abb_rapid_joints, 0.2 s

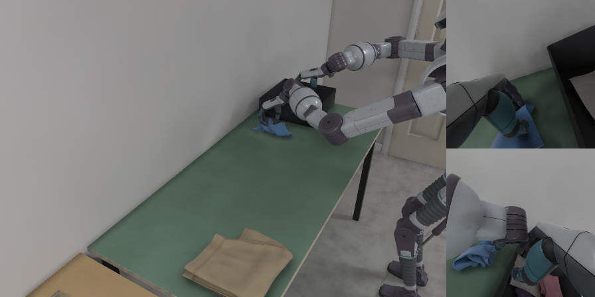R joints 94 45 -82 114 31 -69 70, 756 -83 1026, 24 3 -97, 96 13 24, 34, tips 22 30 153, 30 86 155, 6 85 154. L joints 75 12 -59 69 15 -82 70, 897 17 856, 1 0 -100, -91 -41 -1, 36, tips 21 -29 154, 29 -84 155, 6 -86 155. Torso joints 502. Base. Camera 28 1832 1905, 47 -71 -52, -84 -54 -2
T_ROB_R: MoveAbsJ [93.5,44.9,-82.2,114.4,31.1,-68.8,69.9], vmax, fine, tool0;
T_ROB_R: g_MoveTo 34.4;
T_ROB_R: Set_thumb [21.6,30.4,153.5];
T_ROB_R: Set_index [30.2,85.6,154.5];
T_ROB_R: Set_middle [5.9,84.9,154.4];
T_ROB_L: MoveAbsJ [75.2,12.2,-59.1,69.2,15.0,-82.3,70.3], vmax, fine, tool0;
T_ROB_L: g_MoveTo 35.8;
T_ROB_L: Set_thumb [21.5,-28.7,153.5];
T_ROB_L: Set_index [29.4,-83.8,154.9];
T_ROB_L: Set_middle [5.8,-85.9,154.6];
Set_torso [501.8];
Set_base [0.0,0.0,0.0];

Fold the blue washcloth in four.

T_ROB_R: g_MoveTo 34.7;
T_ROB_R: Set_thumb [21.7,30.4,153.5];
T_ROB_R: Set_index [30.2,86.3,154.9];
T_ROB_R: Set_middle [5.7,85.5,154.8];
T_ROB_L: MoveAbsJ [75.1,12.4,-59.1,69.5,14.9,-82.0,70.3], vmax, fine, tool0;
T_ROB_L: g_MoveTo 26.8;
T_ROB_L: Set_thumb [21.5,-33.7,153.5];
T_ROB_L: Set_index [29.4,-77.8,154.9];
T_ROB_L: Set_middle [5.8,-80.9,154.7];
Set_base [0.0,-0.1,0.0];
